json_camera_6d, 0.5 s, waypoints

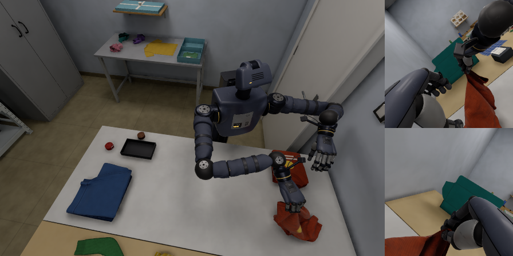R 444 342 758, 26 84 47, 16 44 -88, 0, tips 14 41 125, 21 51 126, 2 47 125, -13 47 121, -28 48 109. L 551 161 814, -15 88 46, 29 -40 87, 60, tips 15 -9 125, 21 -84 125, 4 -84 125, -12 -85 121, -27 -87 110. Base. Camera 1908, 2 -63 -78
{"right": {"position": [0.444, 0.342, 0.758], "rotation": [0.952, -0.307, 0.015, 0.157, 0.441, -0.884], "gripper": 0.000, "thumb": [0.014, 0.041, 0.125], "index": [0.021, 0.051, 0.126], "middle": [0.002, 0.047, 0.125], "ring": [-0.013, 0.047, 0.121], "little": [-0.028, 0.048, 0.109]}, "left": {"position": [0.551, 0.161, 0.814], "rotation": [-0.944, -0.266, 0.193, 0.291, -0.401, 0.869], "gripper": 0.060, "thumb": [0.015, -0.009, 0.125], "index": [0.021, -0.084, 0.125], "middle": [0.004, -0.084, 0.125], "ring": [-0.012, -0.085, 0.121], "little": [-0.027, -0.087, 0.110]}, "base": [0.000, 0.000, 0.000]}

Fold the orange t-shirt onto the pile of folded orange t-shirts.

{"right": {"position": [0.414, 0.269, 0.700], "rotation": [0.896, -0.403, 0.186, 0.326, 0.311, -0.893], "gripper": 0.000, "thumb": [0.020, 0.075, 0.106], "index": [0.019, 0.030, 0.116], "middle": [0.005, 0.038, 0.120], "ring": [-0.013, 0.047, 0.121], "little": [-0.028, 0.048, 0.109]}, "left": {"position": [0.551, 0.161, 0.814], "rotation": [-0.944, -0.266, 0.194, 0.291, -0.402, 0.868], "gripper": 0.060, "thumb": [0.015, -0.009, 0.125], "index": [0.021, -0.085, 0.125], "middle": [0.004, -0.085, 0.125], "ring": [-0.012, -0.084, 0.122], "little": [-0.027, -0.087, 0.110]}, "base": [0.000, 0.000, 0.000]}
